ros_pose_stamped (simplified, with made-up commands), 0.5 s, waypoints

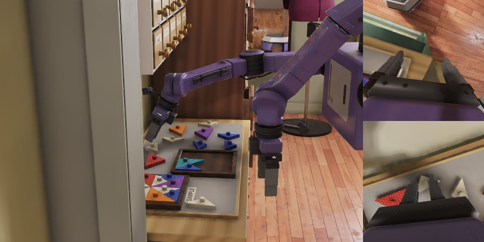R 698 -219 66, 44 -13 -89, -28 -96 0, 28. L 390 310 124, 0 0 -100, 0 100 0, 94. Base. Camera 612 1492 666, -1 -95 -31, -100 2 -2
right_pose: {position: {x: 0.6977, y: -0.2192, z: 0.0658}, orientation: {x: 0.962, y: -0.139, z: 0.232, w: 0.035}}
right_gripper: {position: 0.0280}
left_pose: {position: {x: 0.3899, y: 0.3098, z: 0.1244}, orientation: {x: 0.000, y: 1.000, z: 0.000, w: 0.001}}
left_gripper: {position: 0.0940}
base: {forward: 0.0000, left: 0.0000, turn_left: 0.000}

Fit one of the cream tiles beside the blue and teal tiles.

right_pose: {position: {x: 0.6981, y: -0.2194, z: 0.0432}, orientation: {x: 0.961, y: -0.145, z: 0.232, w: 0.036}}
left_pose: {position: {x: 0.3898, y: 0.3097, z: 0.1244}, orientation: {x: 0.000, y: 1.000, z: 0.000, w: 0.001}}
base: {forward: 0.0001, left: 0.0000, turn_left: 0.000}
